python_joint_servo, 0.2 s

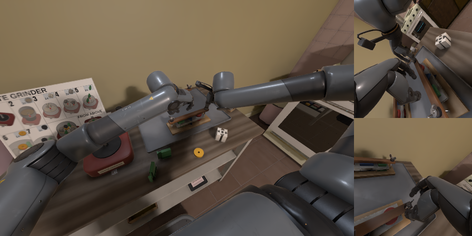R joints -32 119 16 126 58 -55 113, 527 -401 100, 12 12 -98, 65 -76 -1, 21, tips 17 20 124, 26 72 125, 6 44 75, -13 40 67. L joints 74 13 -61 91 58 -60 -4, 526 -247 126, 31 -6 -95, -4 100 -7, 20, tips 17 -21 123, 26 -72 125, 6 -44 75, -13 -40 66. Torso joints 591. Base. Camera 124 -33 509, 65 -30 -70, -41 -91 0
right.servo_j([-0.564, 2.076, 0.271, 2.201, 1.018, -0.960, 1.965])
right.gripper.move(0.021)
right.move_thumb(0.017, 0.020, 0.124)
right.move_index(0.026, 0.072, 0.125)
right.move_middle(0.006, 0.044, 0.075)
right.move_ring(-0.013, 0.040, 0.067)
left.servo_j([1.283, 0.229, -1.066, 1.585, 1.004, -1.044, -0.077])
left.gripper.move(0.020)
left.move_thumb(0.017, -0.021, 0.123)
left.move_index(0.026, -0.072, 0.125)
left.move_middle(0.006, -0.044, 0.075)
left.move_ring(-0.013, -0.040, 0.066)
torso.move(0.591)
base.move(0.000, 0.000, 0.000)

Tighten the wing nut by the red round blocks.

right.servo_j([-0.554, 2.050, 0.264, 2.201, 1.008, -0.946, 1.916])
right.move_thumb(0.017, 0.021, 0.124)
right.move_index(0.026, 0.073, 0.125)
right.move_ring(-0.013, 0.040, 0.066)
left.servo_j([1.263, 0.299, -0.992, 1.591, 1.244, -1.096, -0.283])
left.gripper.move(0.021)
left.move_thumb(0.016, -0.021, 0.123)
left.move_index(0.026, -0.071, 0.125)
